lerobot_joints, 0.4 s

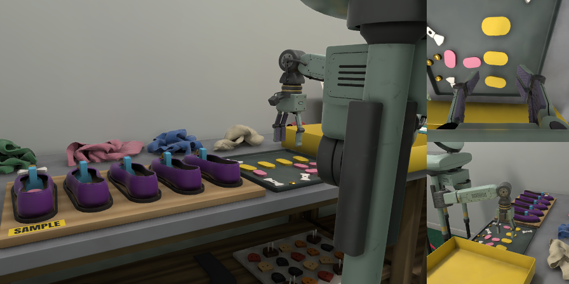R joints 75 105 -80 90 -74 100 -75, 696 -251 915, 0 1 -100, 100 5 0, 74. Torso joints 572. Base. Camera -140 474 1131, 86 -46 -21, -47 -88 1
{"j1.pos": 74.9, "j2.pos": 105.1, "j3.pos": -79.9, "j4.pos": 89.5, "j5.pos": -74.5, "j6.pos": 99.9, "j7.pos": -75.5, "grip.pos": 62, "t1.pos": 572.2, "forward.pos": 0.0, "left.pos": 0.0, "turn_left.pos": 0.0}

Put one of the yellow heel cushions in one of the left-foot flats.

{"j1.pos": 77.1, "j2.pos": 103.7, "j3.pos": -82.8, "j4.pos": 86.1, "j5.pos": -76.8, "j6.pos": 98.1, "j7.pos": -70.1, "grip.pos": 62, "t1.pos": 572.2, "forward.pos": 0.0, "left.pos": 0.0, "turn_left.pos": 0.0}
